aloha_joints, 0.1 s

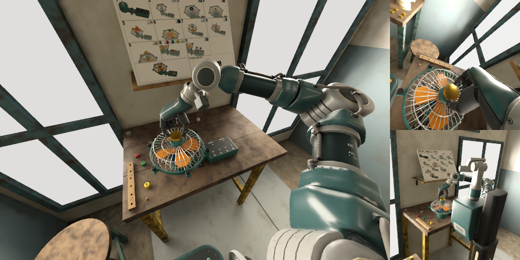R joints 102 57 -87 114 111 -64 -14, 411 -83 188, 1 0 -100, 33 94 0, 24, tips 15 20 124, 15 73 125, 6 45 62, -11 42 56, -22 41 51. Torso joints 562. Base. Head -21 43. Camera 70 -33 498, 71 -26 -66, -36 -93 -2
[1.781, 0.996, -1.521, 1.990, 1.940, -1.123, -0.236, 0.25, 0.015, 0.020, 0.124, 0.015, 0.073, 0.125, 0.006, 0.045, 0.062, -0.011, 0.042, 0.056, -0.022, 0.041, 0.051, 0.562, 0.000, 0.000, 0.000, -0.364, 0.759]

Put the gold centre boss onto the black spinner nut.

[1.769, 1.000, -1.525, 1.994, 1.932, -1.112, -0.240, 0.09, 0.016, 0.039, 0.120, 0.017, 0.055, 0.121, 0.006, 0.044, 0.063, -0.011, 0.043, 0.056, -0.022, 0.041, 0.051, 0.562, 0.000, 0.000, 0.000, -0.364, 0.759]
